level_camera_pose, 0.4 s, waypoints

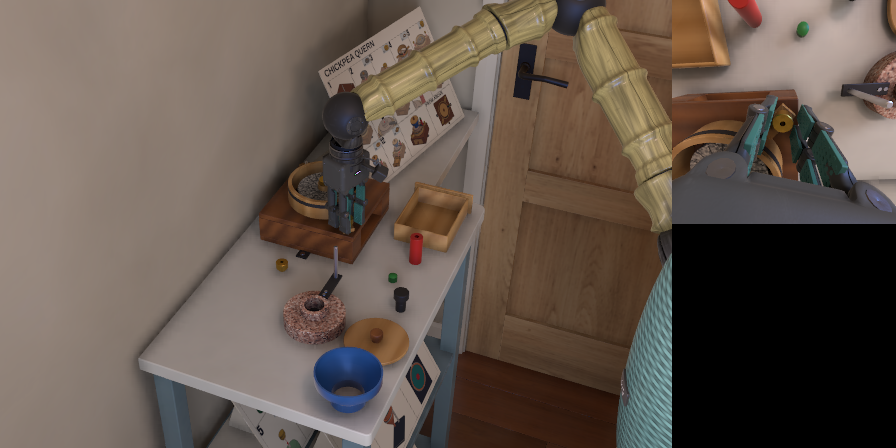R 22 1056 1426, 1 100 1, -68 1 -73, 29. Camera 1158, 0 60 80, 100 0 0
R505764606501600501432501427029

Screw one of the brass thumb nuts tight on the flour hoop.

R506764607501600500453500412000
